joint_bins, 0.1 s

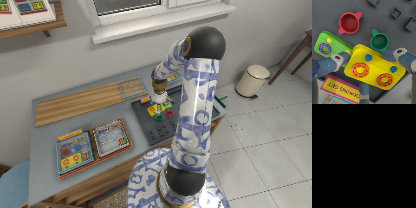R joints 38 34 26 117 -29 32 -83, 460 -127 84, 4 -3 -100, -1 100 -3, 60, tips 0 -34 146, 37 21 146, -33 19 146. Torso joints 514. Base. Camera 7 118 781, 55 -27 -79, -44 -90 0

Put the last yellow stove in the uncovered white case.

115 124 127 135 127 124 143 82 128 128 128 128 128 128 128 128 128 128 128 128 128
